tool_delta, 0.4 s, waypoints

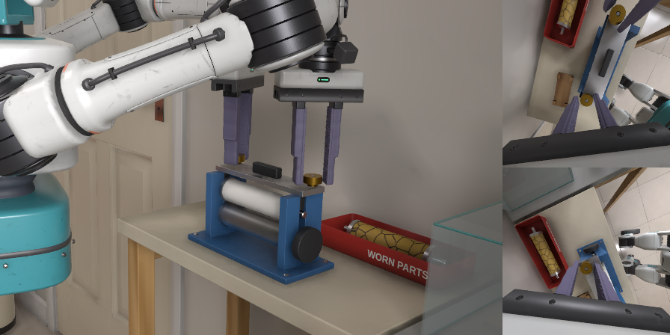R 104 230 945, 0 100 0, -99 0 -17, 37. L -18 230 1084, 0 100 1, -37 0 -93, 37. Base. Camera 1201, 1 23 97, 100 -3 0

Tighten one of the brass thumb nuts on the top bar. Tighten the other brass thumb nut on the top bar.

R500500500500500399500 L501501499500500399500 B500500500
